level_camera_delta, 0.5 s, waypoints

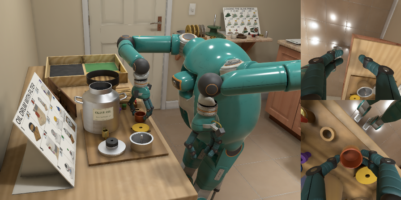R -25 639 1220, 0 100 0, 87 0 -49, 47, tips 0 -33 146, 12 32 147, -12 32 147. L 183 543 783, 0 100 0, -92 0 -39, 37, tips 0 28 146, 12 -27 147, -12 -27 147. Base. Camera 683, 2 42 91, 100 -4 0

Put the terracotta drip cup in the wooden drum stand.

R499452517500509500483t500518495i500486497m500486497 L500500500500500500501t500500500i500500500m500500500 B500500500
